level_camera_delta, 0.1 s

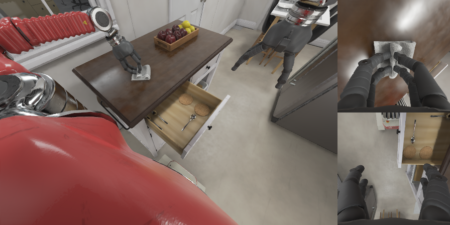R 311 259 330, 0 100 0, -79 0 62, 126, tips 18 -74 147, 18 74 147, -18 74 147, -18 -74 147. L -167 384 519, 37 93 3, 92 -37 9, 0, tips 18 4 147, 18 -12 147, -18 -11 146, -18 6 148. Camera 1319, 0 84 54, 100 0 0

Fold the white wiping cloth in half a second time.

R500500500 L500500500500500500511t500512499i500497499m500495500r500509498
